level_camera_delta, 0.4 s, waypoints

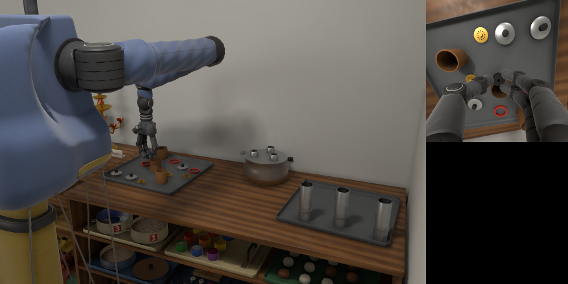R -320 713 1907, 1 100 2, -73 -1 68, 14, tips 0 -18 176, 15 19 178, -15 18 178. Base. Camera 823, 0 32 95, 100 1 0

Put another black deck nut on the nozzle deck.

R591462498499420499487t500513495i500491497m500489496 B500500500
